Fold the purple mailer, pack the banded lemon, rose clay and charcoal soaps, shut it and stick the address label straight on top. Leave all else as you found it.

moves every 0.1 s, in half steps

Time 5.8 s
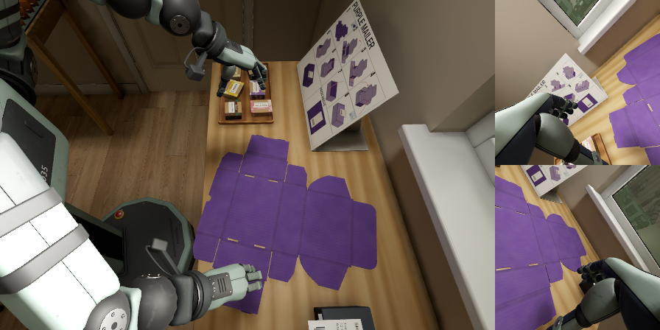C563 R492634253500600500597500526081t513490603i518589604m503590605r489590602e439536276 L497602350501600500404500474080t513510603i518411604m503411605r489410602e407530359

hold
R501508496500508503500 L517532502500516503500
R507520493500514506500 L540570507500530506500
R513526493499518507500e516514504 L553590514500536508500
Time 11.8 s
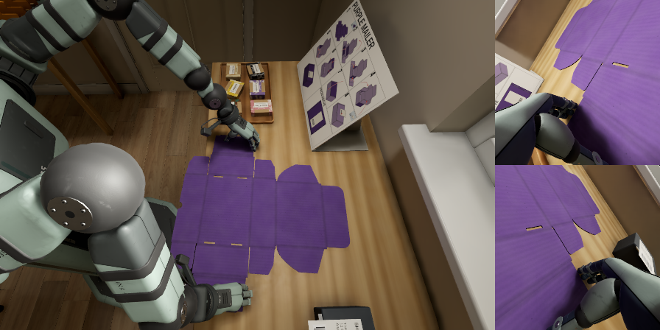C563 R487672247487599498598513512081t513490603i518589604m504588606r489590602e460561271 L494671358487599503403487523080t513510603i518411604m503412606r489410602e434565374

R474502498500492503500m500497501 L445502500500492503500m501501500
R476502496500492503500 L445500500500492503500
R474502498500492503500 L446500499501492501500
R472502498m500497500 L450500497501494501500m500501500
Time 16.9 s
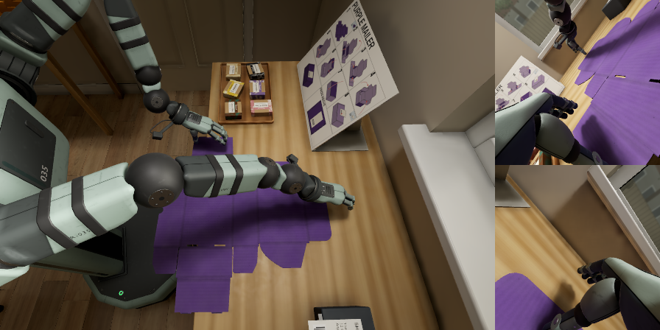C563 R559666305525597498597475491081t522494605i518590604m503592605r489591602e461594288 L470667358524597495404524517080t513511603i518411604m504411605r489410602e425562391

Rt543570472i504529479m501532486r497523487
Rt510575460i504521483m501526486r496526483
Rt486556468m501519486r497517488
Rt484528483r498509492
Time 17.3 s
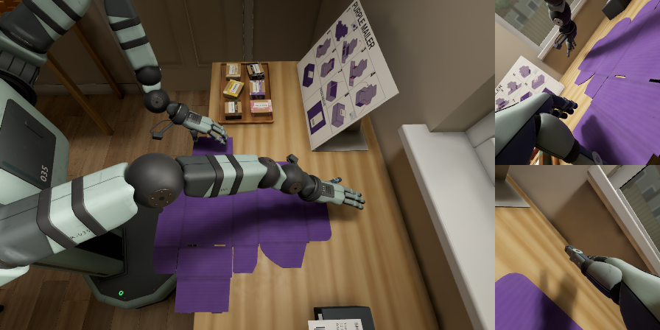C563 R559666305525597498597475491031t560576569i522615587m504624591r486617587e461594288 L470667358524597495404524517080t513511603i518411604m504411605r489410602e425562391

Rt493508496i500501498m500503497
Rt497501500i499487506m500491507r500498501
Rt501498502i498467507m500469513r502481511
Rt502497502i498457500m500453508r503461511
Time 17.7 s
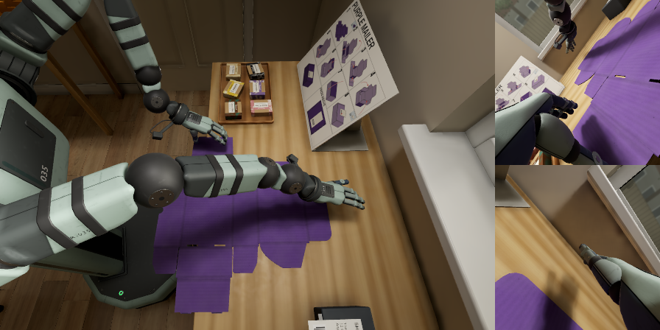C563 R559666305525597498597475491011t551584565i521600595m504615596r486614588e461594288 L470667358524597495404524517080t513511603i518411604m504411605r489410602e425562391

Rt503497502i499467493m500456498r503457504
Rr502468496
hold
Rm500497498r500494497
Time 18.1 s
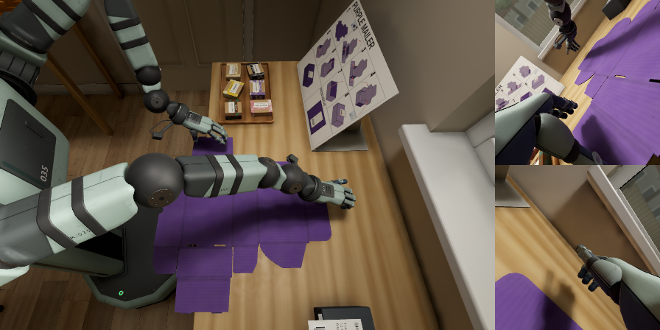C563 R559666305525597498597475491000t554581567i520568588m504572594r489569591e461594288 L470667358524597495404524517080t513511603i518411604m504411605r489410602e425562391

Rr500497497
R494510497r500498498 L494506500
R493530496 L487520502
R491542495 L487526502
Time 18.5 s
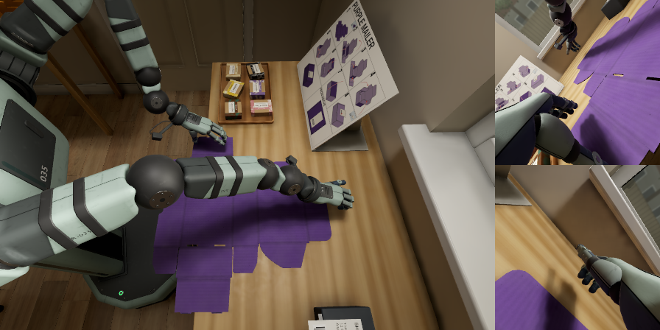C563 R559668305525597498596475491000t554581567i520567588m504571593r489566589e461596288 L469668358524597495404524517080t513511603i518411604m504411605r489410602e426564392

R491542495 L494522500
R491534497 L499514499
R489530498
R489520498
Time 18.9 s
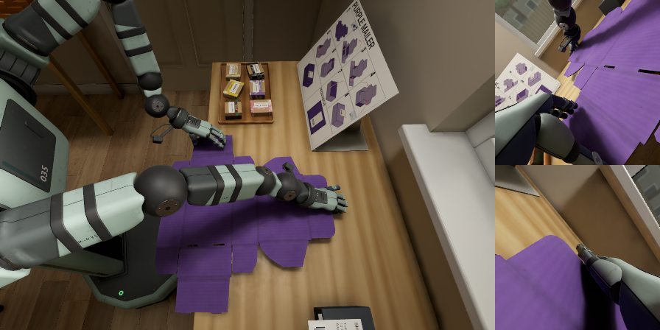C563 R558677304525597498597475491000t554581567i520567588m504571593r489566589e461603287 L469672358523597496404524517080t512511603i518411604m504411605r489410602e427567392

hold
hold
hold
R486496498
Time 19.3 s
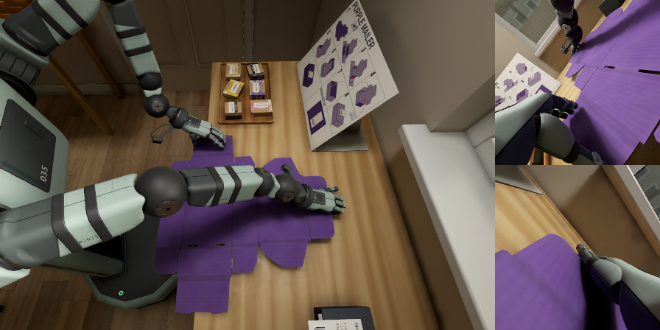C563 R557678304525597498596475491000t554581567i520567588m504571593r489566589e461604287 L469672358523597496404524517080t512511603i518411604m504411605r489410602e427567392

R474494498
R474490498
R482488499 L499500499501500501500
R490478499 L500500494503500514500t501499500
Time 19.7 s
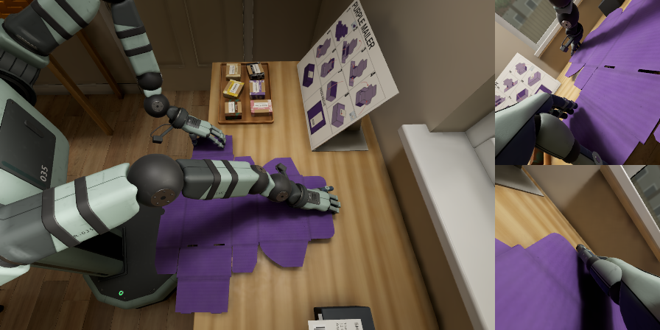C563 R553677304525597498596475491000t554581567i520567588m504571593r489566589e460596290 L469672358523597496404523517080t513511603i518411604m504411605r489410602e427567392

R496472499 L500498492504500528500
R499478499 L498498493507500537500
R497490497 L497498494508500535500t500501500
L497498497506500522500
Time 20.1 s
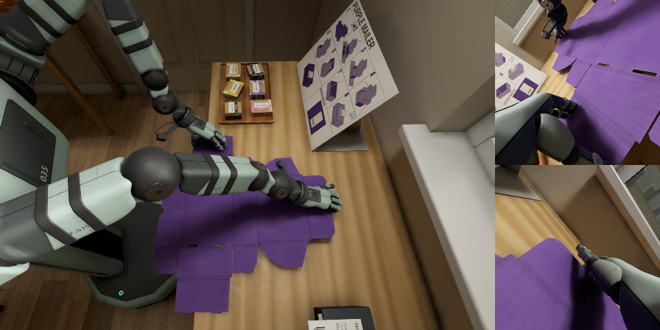C563 R553673304525597498596475491000t554581567i520567588m504571593r489566589e460592291 L468672357500600500402500518080t513510603i518411604m503410605r489410602e428558382

L497498500
hold
hold
L499500499
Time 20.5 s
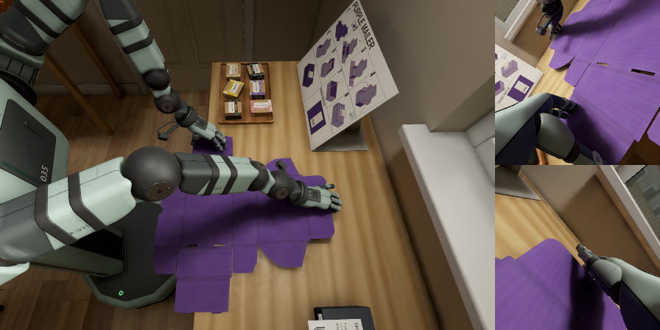C563 R553673304525597498597475491000t554581567i520567588m504571593r489566589e460592291 L468672357496600501402496518080t513511603i518411604m504410605r489410602e428557380

L499506499
L499512499
L499512499
L496514499m500501500
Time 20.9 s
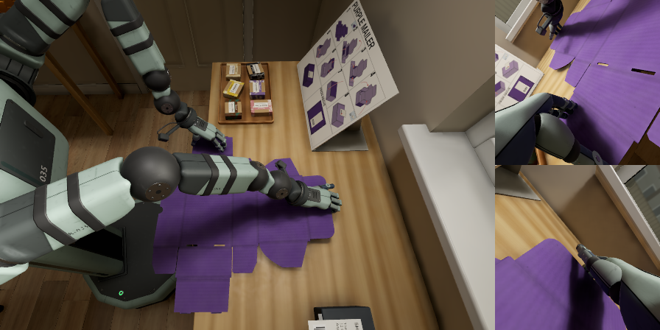C563 R553673304525597498596475491000t554581567i520567588m504571593r489566589e460592291 L468673357498600501402498518080t513511603i518411604m503410605r489410602e429558380

L497514500m500501501
hold
hold
L494512500500500506500m500500502
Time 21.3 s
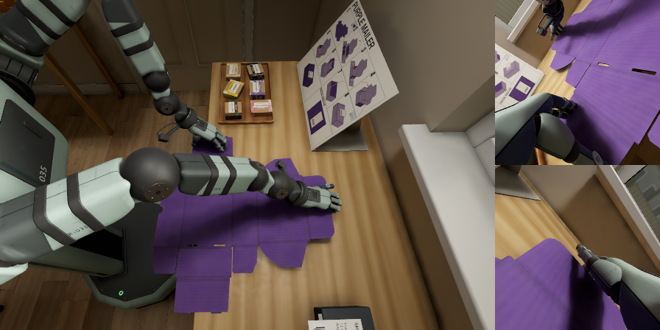C563 R553673304525597498597475491000t554581567i520567588m504571593r489566589e460593291 L468673357499600501402499518080t513511603i518411604m503411604r489410602e429559381

Lm500499502
R499494499
R494476500 L494516500
R489454500 L497520500
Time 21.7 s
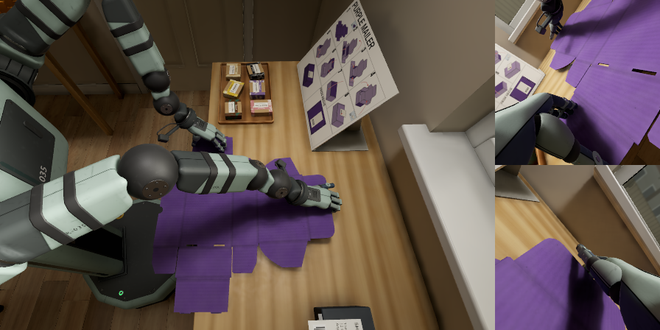C563 R552670304525597498596475491000t554581567i520567588m504571593r489566589e460591291 L468673357500600500402500518080t513511603i518411604m503412605r489410602e429559381

R484436499e496432496 L494520500
R479430499e495422487 Lm500498502
R472424498e492414479 Lm500498502
R465418500e487412479 L496520502m500498502
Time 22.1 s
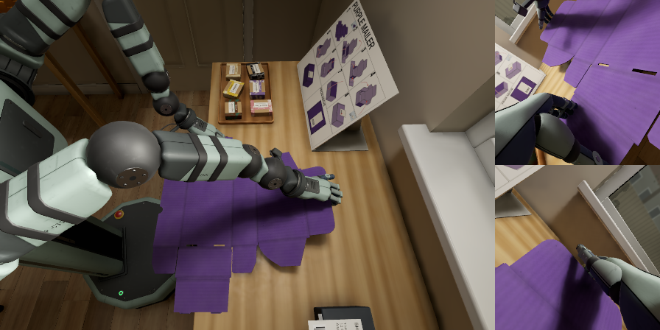C563 R547655304525597498596475491000t554581567i520567588m504571593r489566589e458574289 L468673357501600500402501517080t513511603i518411604m503412605r489410602e429559381

R456420500e480414478 Lm500497502
R449422499r500499500e468416484
R442426498e459418491 Lm500496502
R436432498499502499500e452424493
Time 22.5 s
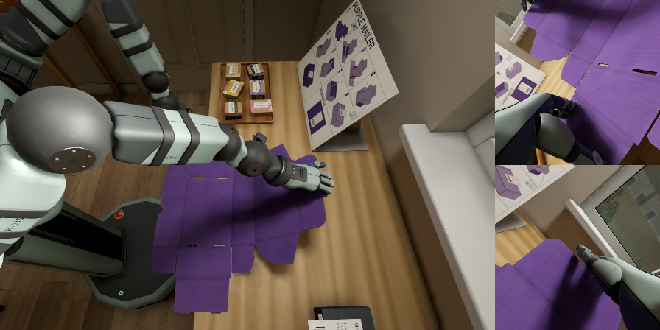C563 R536638304525597498596475491000t554581567i520567588m504571593r489567589e452556285 L468673357501600500402501518080t513511603i518411604m503412605r489410602e429559381

R432436499e457430479 Lm500495502
R428440498e455434474
R426446497e447436483 Lm500495501
R423452497r500498499
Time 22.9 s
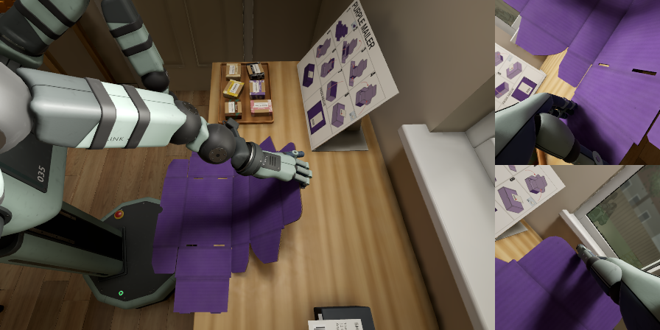C563 R520626304526597498596474491000t554581567i520567588m504571593r489567589e441541282 L468673357501600500402501517080t513511603i518411604m503412606r489410602e429559381

R419456498
R416462498r500498499e448456473 Lm500494500
R414466498e451460470
R419472498r500498500e455466474 L497522500
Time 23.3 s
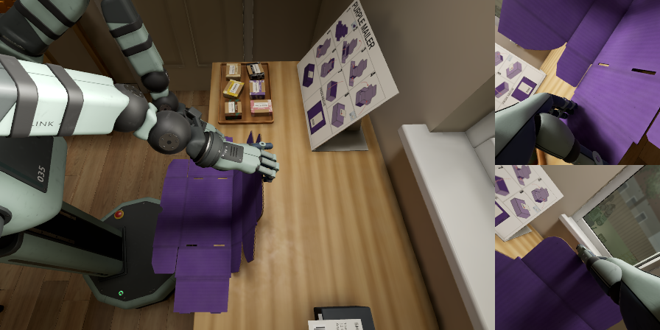C563 R502618304526597498596474491000t554581567i520567588m504571593r489566588e429531277 L468673357501600500402501517080t513511603i518411604m503411605r489410602e429559381

R449484499e473480485
Lm500494500
hold
R504502498499500501500
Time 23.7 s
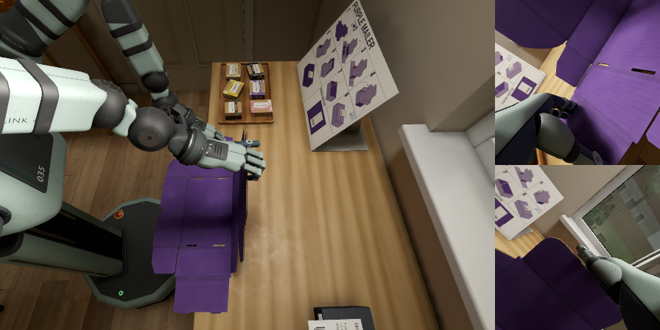C563 R497617304526597498596474491000t554581567i520567588m504571593r489565589e426528275 L468673357501600500402501517080t513511603i518411604m503411605r489410602e429560381

hold
R501500501r501500500
R504500504r501500500 L499520504500500511500 B499500498
R509500511500498500500r500501500 L500520508500498511500m500494501 B497501495
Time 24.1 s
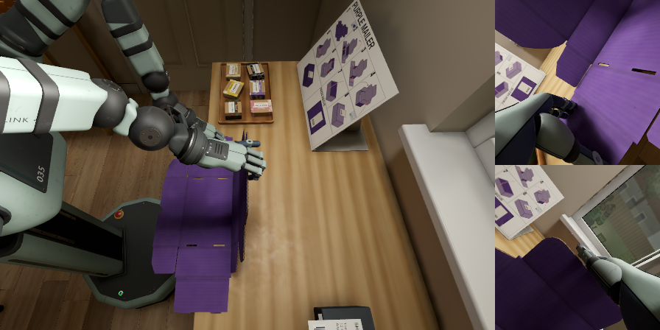C563 R497616304525597498596475491000t554581567i520567588m504571593r490565589e426528275 L468673357501600500402501517080t513511603i518411604m504411605r489410602e429560381

R513500518500496500500r499500500 L503520514500496511500 B494502491
R516500524500494500500 L503522520500496511500m500493501 B492502488
R518500531500494500500 L504522525500496511500 B490502485
R522502535500494500500 L505522530500494511500m500492500 B488503482
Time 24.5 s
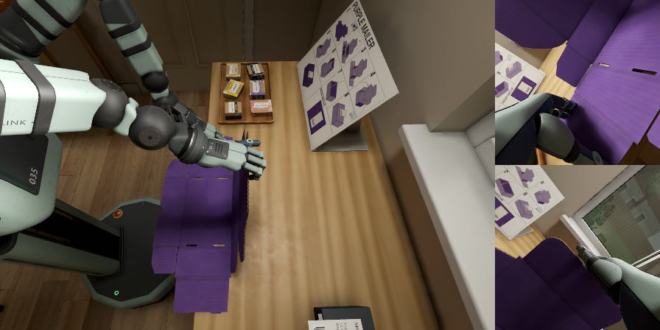C563 R497616305525597498596475491000t554581567i520567588m504571593r489566589e424530275 L468673357501600500402501517080t513511603i518411604m504411605r489410602e428560381

R527502539500492500500 L508522532500492511500 B487503480
R527502542500490500500 L508522535500492511500 B486504478
R527500544500490500500 L508522535502492510500 B486504478
R528502543501492501500 L508522535502492510500 B485504477
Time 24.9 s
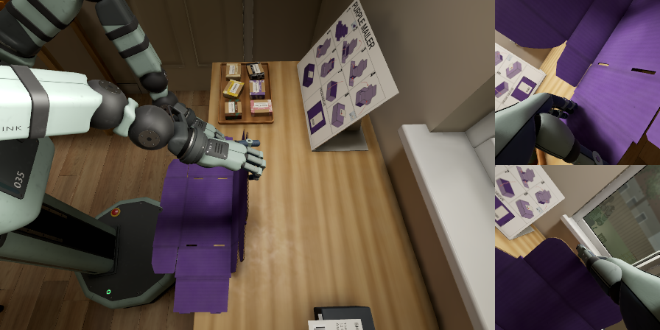C563 R497616305525597498596475491000t554581567i520567588m504571593r488566589e419533275 L468673357501600501402501517080t513511603i518411604m504410605r489410602e426560380

R528500543501492501500r501499499 L508520535500492511500m499493501 B486503478
R527502539500492500500 L508520532500492511500 B487503479
R524502536501492499500 L508520529500492511500 B488503481
R524502533501492499500r500499500 L508522527500494511500 B489503483
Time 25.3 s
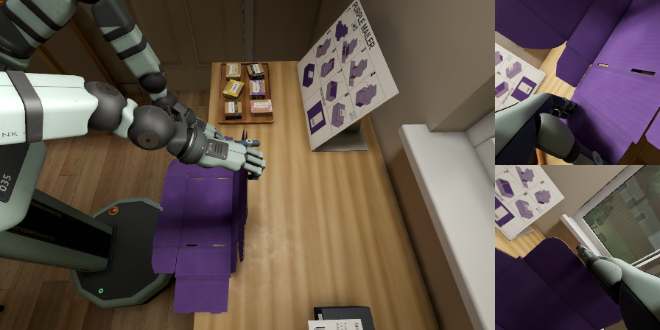C563 R497616304525597498596475491000t554581567i520567588m504571593r489566588e415537275 L468673356501600500402501517080t513511603i518411604m503410606r489410602e424560378

R518502528500494500500 L506522522500496511500m500493500 B490502486
R515502522500496500500 L505522518500496511500 B493502489
R512502514 L502522513 B495501492
R509502505500498500500
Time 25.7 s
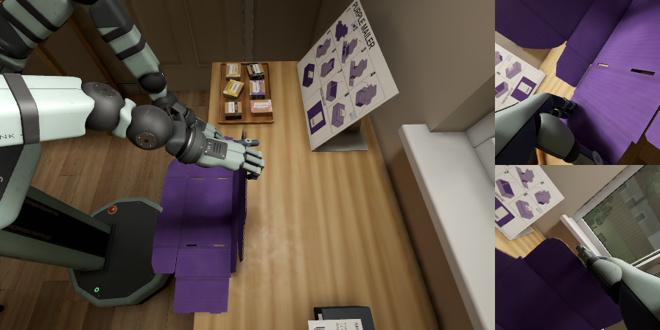C563 R497616304525597498596475491000t554581567i520567588m504571593r489566589e412539275 L468673357501600500402501518080t513511603i518411604m503410606r489410602e423560378

hold
Lm501493499
hold
Lm501493499
hold
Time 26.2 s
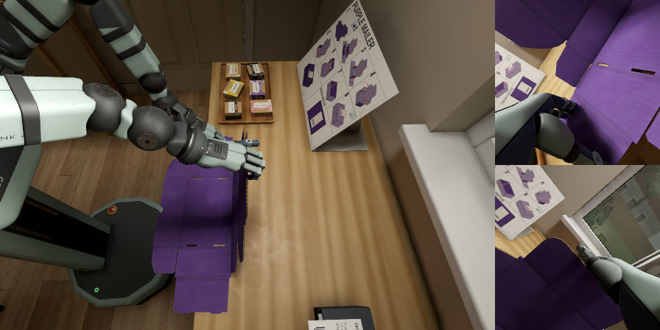C563 R497616304525597498596475491000t554581567i520567588m504571593r489566589e412539275 L468673357501600500402501518080t513511603i518411604m503410605r489410602e423560378

hold
R459494500500496506500e489480473
R418490500499492510500e472462460 Lm501493501
R398490497500490511500
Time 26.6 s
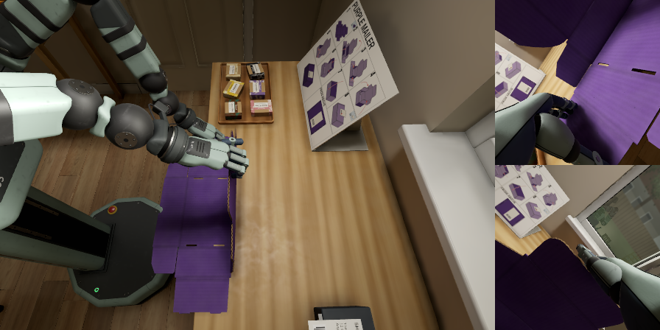C563 R486615305521598499598479495000t554581567i520567588m504571593r489566589e410535271 L468673357501600500402501518080t513511603i518411604m503411605r489410602e423560378

R398498497499492513500
R399508496500492514500
R402518496500490514500r499498500 L497522500
R401526495499490516500
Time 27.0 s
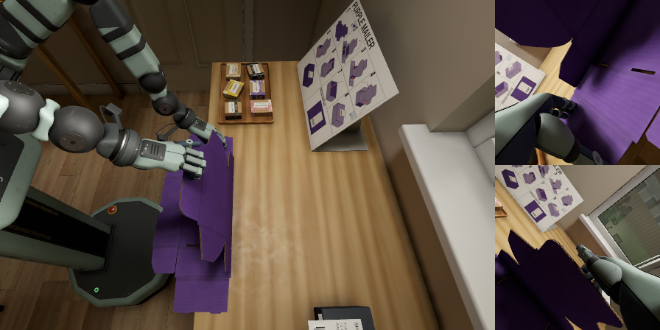C563 R464617304512599501599488502000t554581567i520567588m504571593r489565589e401528265 L468673357501600500402501517080t513511603i518411604m504410605r489410602e423560378

R402534493499490516500e485488478
R408542496499490516500r500499500e505498477
R416548495499490516500e522508482
R428550495498490514500r501500500e529514492
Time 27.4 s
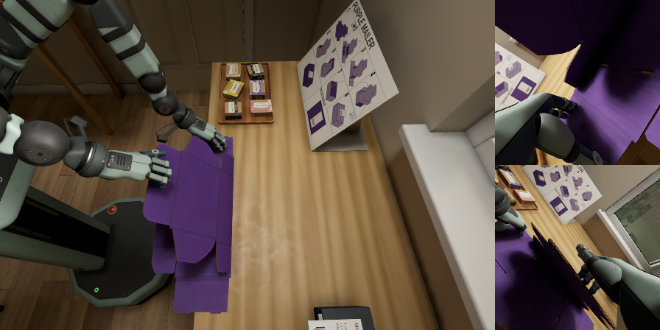C563 R444626304502600500600498509000t554581567i520568588m504571593r488564589e400527261 L468673357501600500402501517080t513511603i518411604m503410605r489410602e423560378

R435552496499490513500r501501500e523514505 Lm501494500
R446552499498492511500i499500500e518512519
R456548497498494511500r500501500
R474530498 Lm500495500
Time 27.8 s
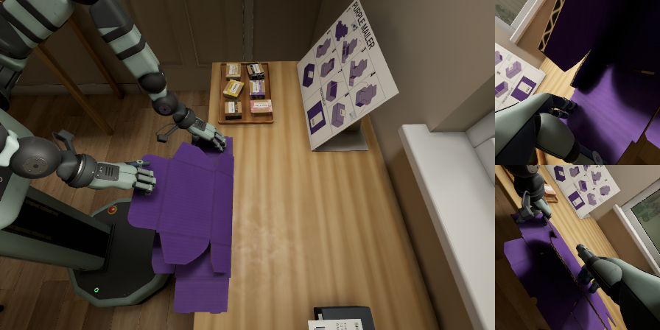C563 R433636303495600499599506515000t554581567i519568588m504571593r489565589e405530264 L468673357501600500402501517080t513511603i518411604m504409605r489410602e423560378

R493512499
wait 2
Rm500499501
Lm501495501
R506502500 L497522500
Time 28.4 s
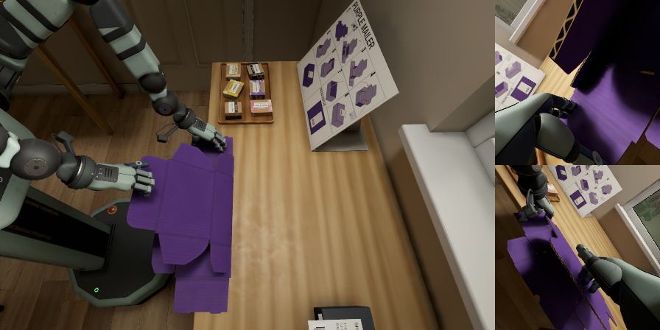C563 R432636303494600499599506515000t554581567i519568588m504571594r489566589e405530265 L468673357501600500402501518080t513511603i518411604m503410605r489410602e423560378

R507504501m500499500
R507506501
hold
hold
hold
